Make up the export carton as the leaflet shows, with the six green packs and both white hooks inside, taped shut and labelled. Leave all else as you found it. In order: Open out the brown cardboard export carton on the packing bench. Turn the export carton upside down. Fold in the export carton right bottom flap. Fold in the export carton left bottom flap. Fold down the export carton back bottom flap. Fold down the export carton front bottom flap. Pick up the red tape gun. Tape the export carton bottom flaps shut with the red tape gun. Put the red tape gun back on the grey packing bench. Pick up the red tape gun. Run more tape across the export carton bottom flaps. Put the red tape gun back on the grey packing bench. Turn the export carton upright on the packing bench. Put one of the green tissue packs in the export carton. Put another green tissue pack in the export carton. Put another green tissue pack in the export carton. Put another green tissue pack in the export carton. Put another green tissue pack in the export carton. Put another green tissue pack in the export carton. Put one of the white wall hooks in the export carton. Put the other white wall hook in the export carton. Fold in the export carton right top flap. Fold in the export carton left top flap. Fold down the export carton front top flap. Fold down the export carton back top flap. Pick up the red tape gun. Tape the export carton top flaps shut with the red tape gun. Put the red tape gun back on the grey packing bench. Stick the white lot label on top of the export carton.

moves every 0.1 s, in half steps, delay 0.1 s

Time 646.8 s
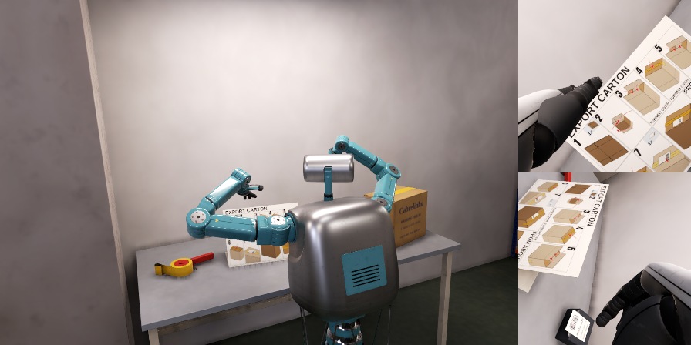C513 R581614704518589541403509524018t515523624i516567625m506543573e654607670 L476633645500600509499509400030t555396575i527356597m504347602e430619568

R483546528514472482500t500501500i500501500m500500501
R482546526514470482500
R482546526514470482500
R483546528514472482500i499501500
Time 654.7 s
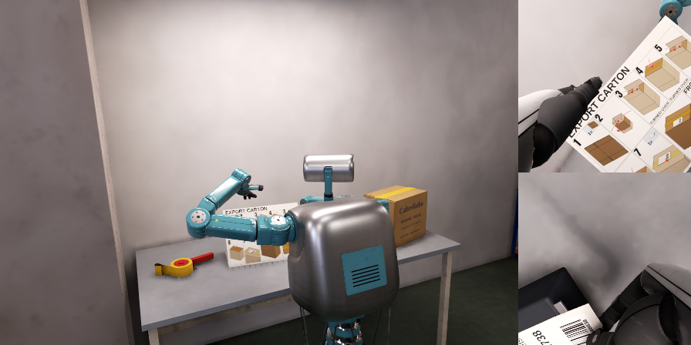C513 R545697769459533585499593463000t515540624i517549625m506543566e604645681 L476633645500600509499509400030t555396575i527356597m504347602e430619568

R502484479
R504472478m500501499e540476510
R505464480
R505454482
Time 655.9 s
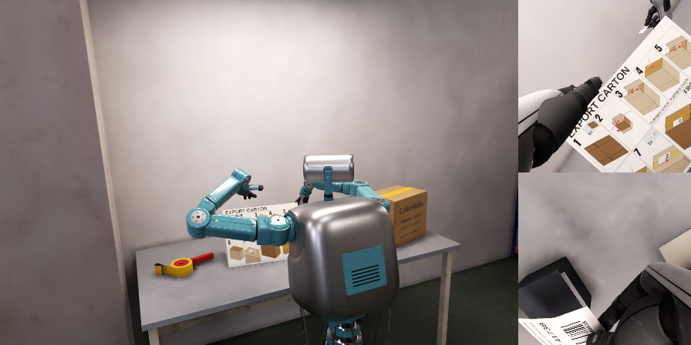C513 R549662759459533585499593463000t515540624i517549625m506544563e621626683 L476633645500600509499509400030t555396575i527356597m504347602e430619568

R523414469501488498500
R533426454501482496500
R542436441503476495500
R548442433503472495500
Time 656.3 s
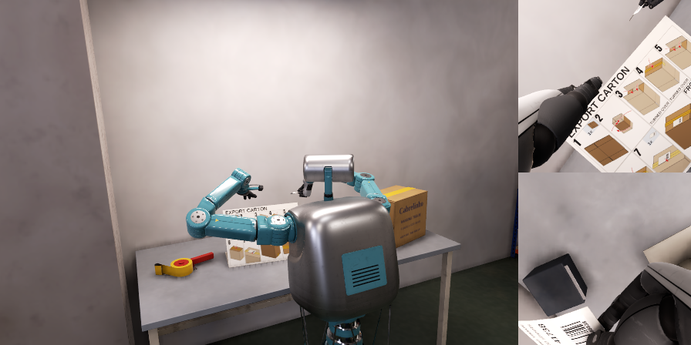C513 R554644752453533582503593464000t515540624i517549625m506544563e629618682 L476633645500600509499509400030t555396575i527356597m504347602e430619568

R549444430503472495500t505527487m500501499
R549444428502470493500
R549444428502470493500e564482470
R549446428502470493500e560484469
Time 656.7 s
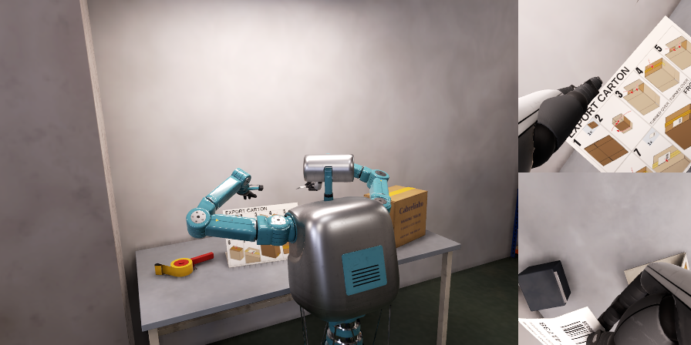C513 R564631737438533571514594468000t515540624i517549625m506545563e645614677 L476633645500600509499509400030t555396575i527356597m504347602e430619568

R547446429502470493500e550486470
R547444429503470495500e547486468
R547444429503470495500
R547446431502472493500
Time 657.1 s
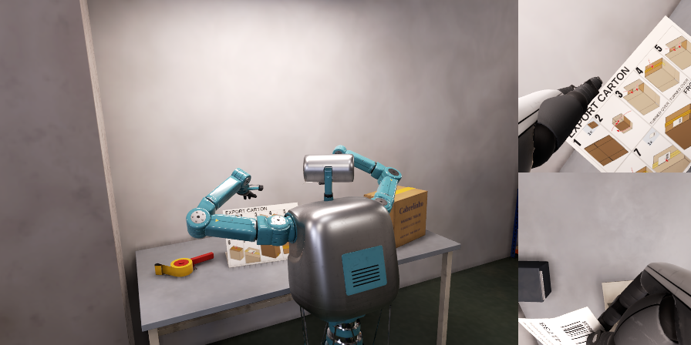C513 R574619721426534557524594475000t515540624i517549625m506545562e657611670 L476633645500600509499509400030t555396575i527356597m504347602e430619568

R543448436502472493500
R536458449503476495500
R525470464501484498500e506508498
R513482480499490498500e494516510
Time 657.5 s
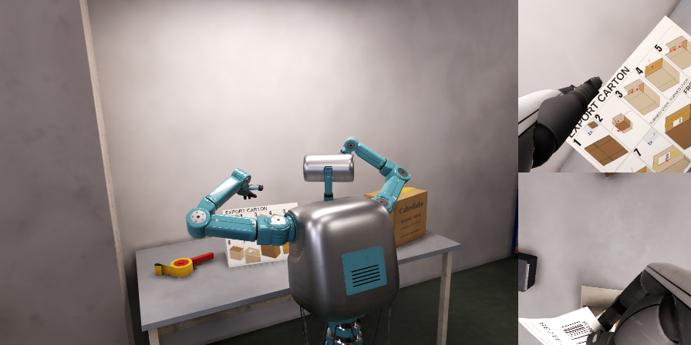C513 R583609707417536543532593483000t515540624i517549625m506545562e664609665 L476633645500600509499509400030t555396575i527356597m504347602e430619568

hold
hold
R499498498
hold
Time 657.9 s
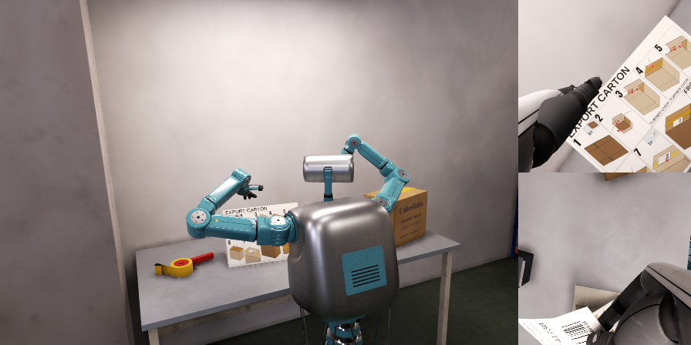C513 R585606705416537539534593484000t515540624i517549625m506545562e663611666 L476633645500600509499509400030t555396575i527356597m504347602e430619568

Rt506527487i505475487 B500498501
B499490503
B497478506
B495466509
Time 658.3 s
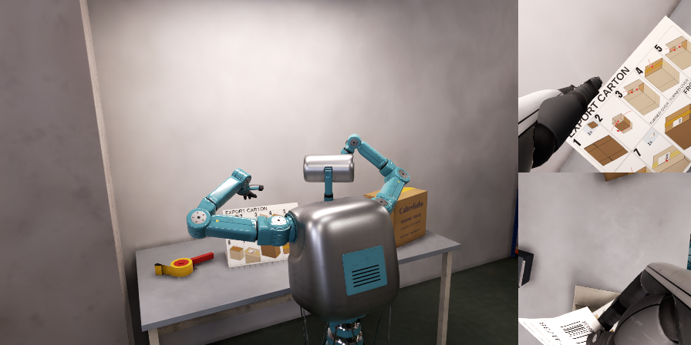C513 R585606705416538539534593484000t515540624i517549625m506545562e664611667 L476634645500600509499509400030t555396575i527356597m504347602e432619568

B495457512
B494449514
B493443516
B493439517
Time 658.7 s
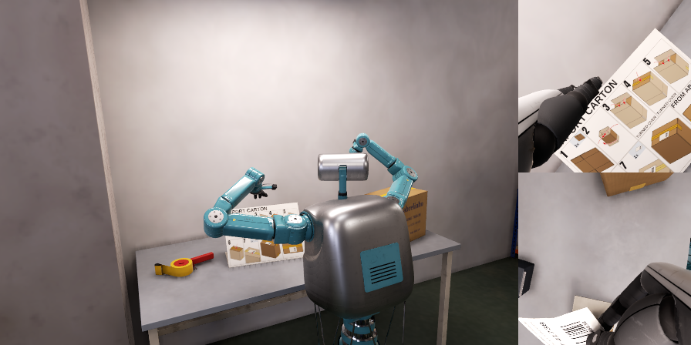C513 R598606709415537536535593486000t515540624i517549625m506545562e678611674 L492634646500600509502509400030t555396575i527356597m504347602e450619567

B493436518
B493437518
B493439517
B494444515
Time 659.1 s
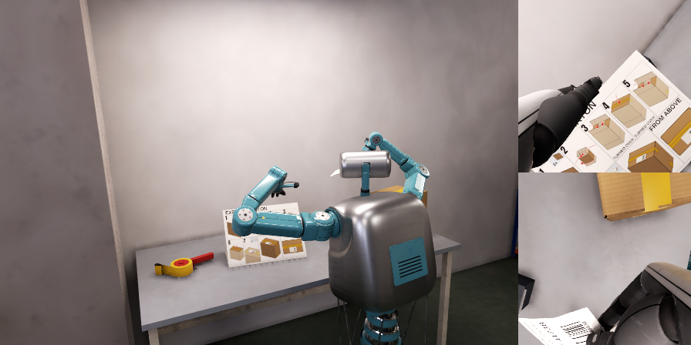C513 R618606718413537531535593487000t515540624i517549625m506545562e699611687 L515633648499600509508509401030t555396575i527356597m504347602e477619567

B494450514
B495459512
B496468509
B497479506
